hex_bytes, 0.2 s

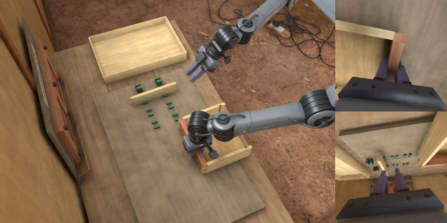R 85 1030 844, -60 76 -23, 42 5 -91, 24. L 97 1128 551, 0 100 -1, -92 0 -38, 22. Base. Camera 1180, -1 84 55, 100 1 0

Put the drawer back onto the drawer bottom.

7346D493F7C5AB2885BE9800800800800800800FFF800800800
